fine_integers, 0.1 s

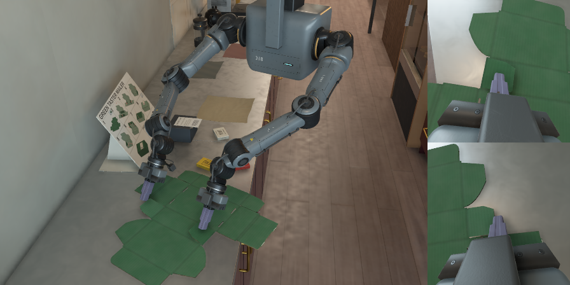R 748 -197 27, 61 -2 -79, -3 -100 1, 0. L 756 77 26, 62 -1 -78, -2 -100 -1, 0. Base. Camera 1597 727 1063, -68 -48 -55, -55 83 -4
74802,-19667,2696,29575,-396,10090,0,75629,7712,2623,29641,-364,10336,0,0,0,0

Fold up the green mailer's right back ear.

74788,-18750,4597,29650,-440,10130,41,75455,7657,2332,29649,-397,10251,0,3,10,2
